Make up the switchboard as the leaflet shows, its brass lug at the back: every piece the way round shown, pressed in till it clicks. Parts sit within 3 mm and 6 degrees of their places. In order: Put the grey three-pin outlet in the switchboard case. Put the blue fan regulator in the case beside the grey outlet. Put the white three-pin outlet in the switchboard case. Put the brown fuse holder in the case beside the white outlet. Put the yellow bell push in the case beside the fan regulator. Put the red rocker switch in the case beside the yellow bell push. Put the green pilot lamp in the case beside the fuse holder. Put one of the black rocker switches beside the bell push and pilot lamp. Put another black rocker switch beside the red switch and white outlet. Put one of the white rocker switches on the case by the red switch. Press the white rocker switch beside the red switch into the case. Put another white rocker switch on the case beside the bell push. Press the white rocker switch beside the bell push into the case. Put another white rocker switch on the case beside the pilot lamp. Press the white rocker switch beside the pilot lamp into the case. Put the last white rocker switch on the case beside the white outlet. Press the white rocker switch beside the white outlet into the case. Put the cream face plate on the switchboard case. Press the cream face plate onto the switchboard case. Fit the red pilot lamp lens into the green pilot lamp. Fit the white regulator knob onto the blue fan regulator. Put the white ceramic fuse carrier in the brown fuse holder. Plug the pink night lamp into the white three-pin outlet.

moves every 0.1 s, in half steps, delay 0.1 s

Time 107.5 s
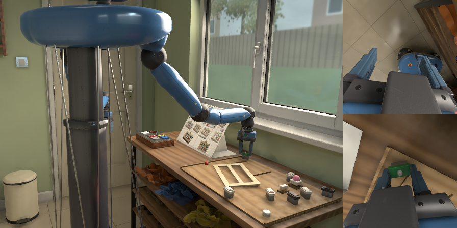C511 R609627632501600501592499461044e538561595 L388620721500600500594500466094e383577642

R483432492503494492500
R464430484502486495500
R441442477501476493500
R421460472501470493500
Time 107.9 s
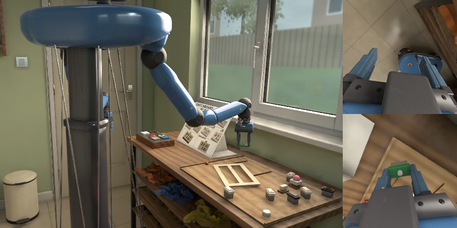C511 R603612629507600503595495468044e531567591 L388620721500600500594500466094e383577642

R408478472501466493500
R399492476501466493500
R393500483501466493500
R392500495501466493500
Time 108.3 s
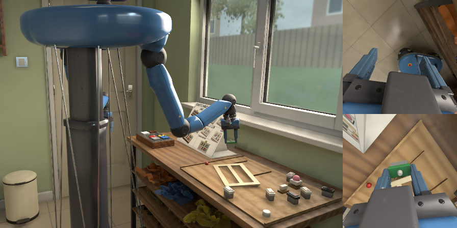C511 R582608624512599507599488492044e514579583 L388620721500600500594500466094e383577642

R390502511500466496500
R392502528500468496500
R399502544501470497500
R406502559501470502500
